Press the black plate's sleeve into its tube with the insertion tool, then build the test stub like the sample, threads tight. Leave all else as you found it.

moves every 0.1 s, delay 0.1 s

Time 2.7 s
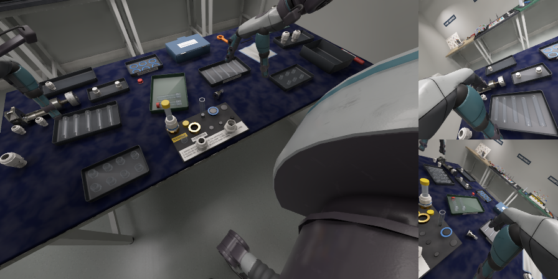C557 R530585379500600500422500563119t521486652i530630654m506630655e605444313 L380586334500600500578500437119t522514652i530370654m506370654e374574214 E450557

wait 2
R500500501
R500500502500501501500
R500501504501501501500
R500502506501501501500
R499502507501502502500
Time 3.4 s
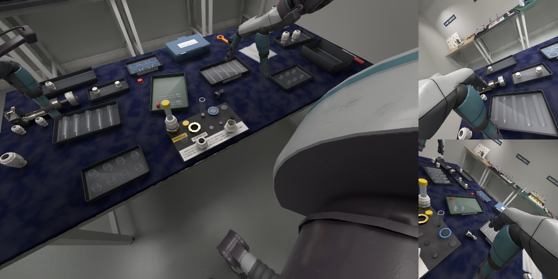C557 R530585380499600500423499564119t521486652i530630654m506630655e607445314 L380586334500600500578500437119t522514652i530370654m506370654e374574214 E450557

R499501508502503502500
R499502510502503503500
R499503511502503503500
R498504512502503503500
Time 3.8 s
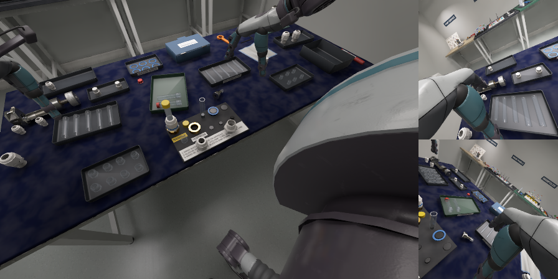C557 R530586384496600502425495566119t521486652i530630654m506630655e613450316 L380586334500600500578500437119t522514652i530370654m506370654e374574214 E450557

R497504513502503503500e523525507
R496504513502504503500e525528508
R495505513502504504500
R493506514502504504500
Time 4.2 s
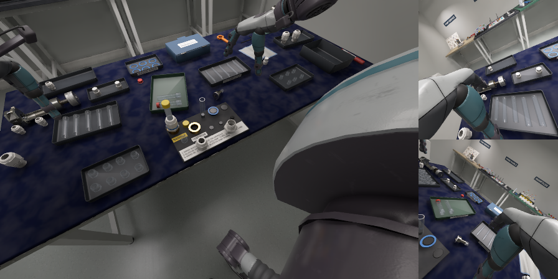C557 R528588389491599505429490570119t521486652i530630654m506630655e622460319 L380586334500600500578500437119t522514652i530370654m506370654e374574214 E450557

R492508514501504503500e522536512
R490508513501504503500
R487508513501504504500e520541514
R485508513501503503500e517543516
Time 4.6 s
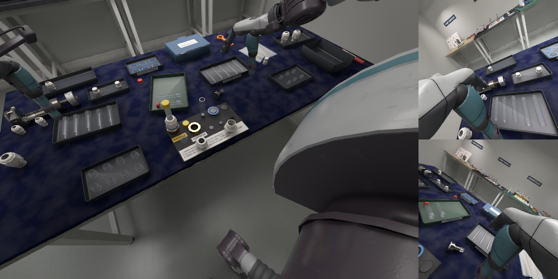C557 R524590395486599507434485574119t521486652i530630654m506630655e631475325 L380586334500600500578500437119t522514652i530370654m506370654e374574214 E450557

R483508512500503503500e513544518
R480508511500503503500e509545519
R476508510500502503500e506546520
R474508508499501502500e502546521
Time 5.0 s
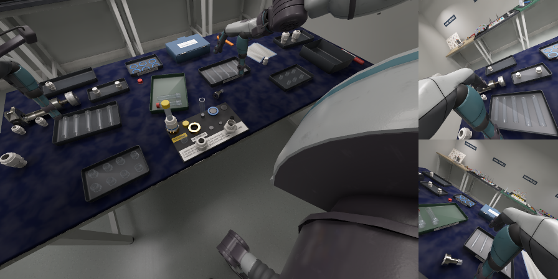C557 R516594401482598508439482577119t521486652i530630654m506630655e636494332 L380586334500600501578500437119t522514652i530370654m506370654e373574214 E450557

R471506506499501502500e498544522
R468505505499501502500e494543523
R466504504498500501500e490543524
R464503502498499500500e485541525
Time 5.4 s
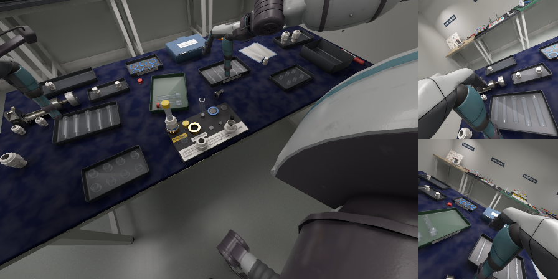C557 R504597403479598506441482579119t521486652i530630654m506630655e635513342 L380586334500600500578500437119t522514652i530370654m506370654e373574214 E450557

R463501501498499500500e480536525
R462499499498499500500e477533525
R462497497499499499500e474531525
R461495496499498499500
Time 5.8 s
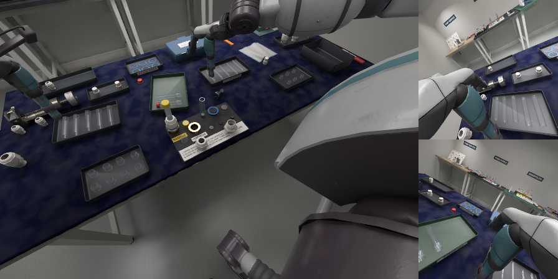C557 R488598403479598502439485578119t521486652i530630654m506630655e627530353 L380586334500600500578500437119t522514652i530370654m506370654e374574214 E450557

R461495493498497498500
R461492492499497498500
R461489491499497497500e466517522
R463488489499496497500
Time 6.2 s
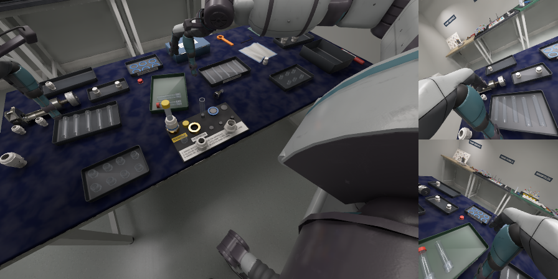C557 R471595400481598499436489576119t521486652i530630654m506630655e613541363 L380586334500600500578500437119t522514652i530370654m506370654e374574214 E450557

R463486488500496497500
R465487487500496496500e462508518
R468486487500496496500e464504516
R471484487500496497500e466502513
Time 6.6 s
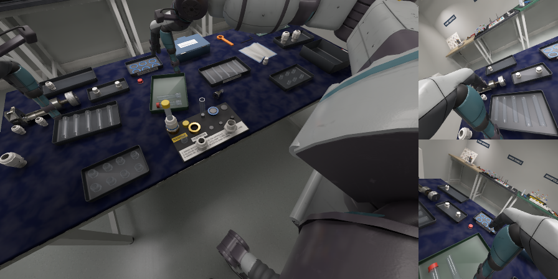C557 R457590396486599497432492573119t521486652i530630654m506630655e597546371 L380586334500600500578500437119t522514652i530370654m506370654e373574214 E450557

R473485487501497497500e469502511
R475485487501497497500e470500510
R478486487501497496500e472499509
R480486488501497497500e474496508
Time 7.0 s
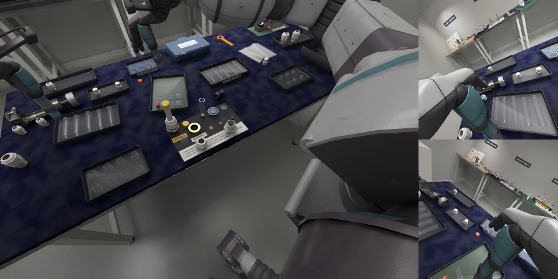C557 R443583389492600497428496569119t521486652i530630654m506630655e582547377 L380587335500600500578500437119t522514652i530370654m506370654e373574214 E450557

R482487489501497497500e476494507
R485488489501497497500
R487488490501497498500
R489490492501498498500
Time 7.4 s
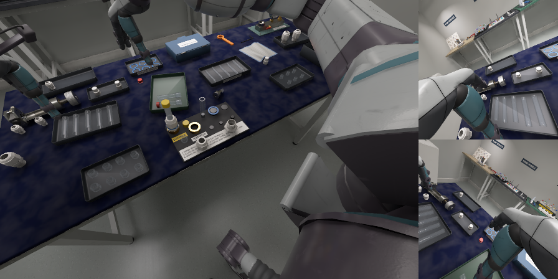C557 R437577384497600498425498566119t521486652i530630654m506630655e572544379 L380586334500600500578500437119t522514652i530370654m506370654e374574214 E450557

R492492494
R494495496500499499500
R496497497500499499500
R498498498
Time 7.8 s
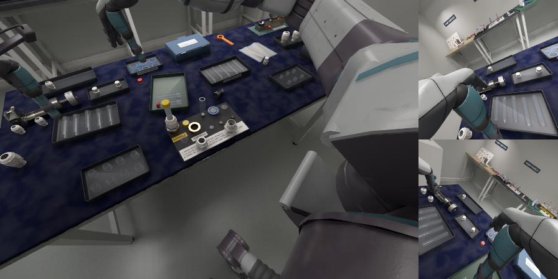C557 R433573381499600500423500564119t521486652i530630654m506630655e566543380 L380586334500600500578500437119t522514652i530370654m506370654e374574214 E450557

hold
hold
R500500500
L498500500
L491501501
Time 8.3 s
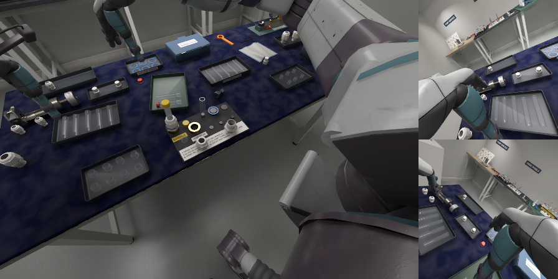C557 R432573380500600500423500563119t521486652i530630654m506630655e565543380 L380586334500600500578500437119t522514652i530370654m506370654e373574214 E450557

L481502503499500500500e497491497
L469502504498499500500e495484497
L456500504498499500500e493481496
L445500503498499499500e492480494
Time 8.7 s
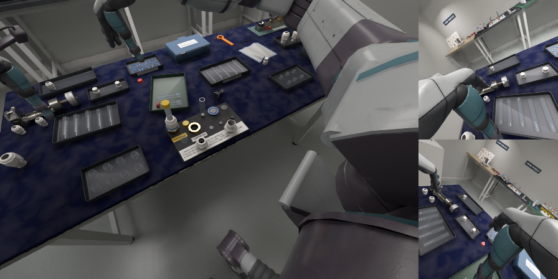C557 R432573380500600500423500563119t521486652i530630654m506630655e565543380 L372587335500600499578499438119t522514652i530370654m506370654e372571213 E450557

L436499500498498499500e492477492
L427496495499497500500e491473489
L422492490500496501500e491472488
L420489485502495501500e492475488
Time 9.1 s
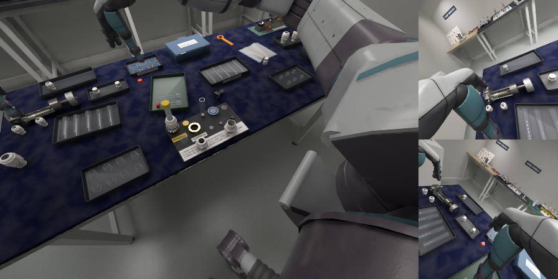C557 R432573380500600500423500563119t521486652i530630654m506630655e565543380 L345587335502600495580495440119t522514652i530370654m506370654e369560210 E450557

L420486480503495501500e493476487
L424484476503495502500e494476487
L432483474503495502500e495478488
L442484475503496502500e496482489
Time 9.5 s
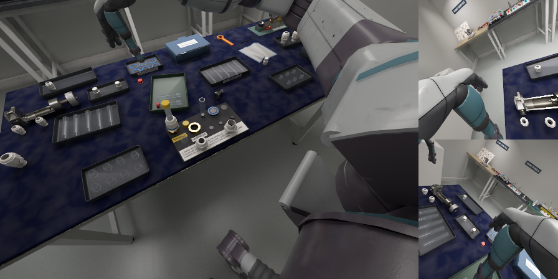C557 R432573380500600500423500563119t521486652i530630654m506630655e565543380 L311581326502600497584497446119t522514652i530370654m506370654e366549206 E450557

L455487479503496503500e497488490
L468490485e498491493
L482494491501499502500e499494495
hold
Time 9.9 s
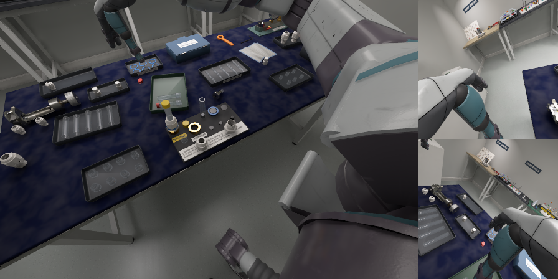C557 R432573380500600500423500563119t521486652i530630654m506630655e565543380 L291575317499600500587501450119t522514652i530370654m506370654e365543203 E450557

hold
hold
hold
hold
